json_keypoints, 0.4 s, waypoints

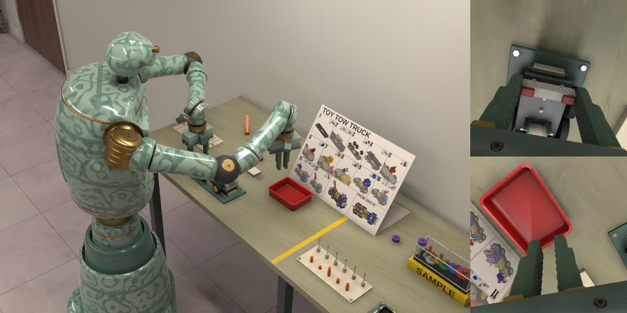R 602 -96 151, 0 -1 -100, -98 -18 0, 14. L 331 121 67, 1 -1 -100, 86 50 0, 55. Base. Camera 192 -1751 1410, 12 80 -58, 99 -15 0
{"right": {"points": [601.8, -94.9, 271.3, 619.1, -92.7, 151.4, 585.3, -98.9, 151.3]}, "left": {"points": [330.0, 122.0, 187.1, 363.0, 139.5, 67.1, 298.4, 101.9, 67.1]}, "base": [0.0, 0.0, 0.000]}

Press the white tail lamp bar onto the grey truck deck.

{"right": {"points": [600.9, -94.5, 272.0, 618.9, -92.4, 152.2, 585.1, -98.6, 151.9]}, "left": {"points": [331.0, 120.9, 174.8, 359.0, 137.5, 54.8, 302.9, 104.4, 54.8]}, "base": [0.0, -0.2, 0.000]}
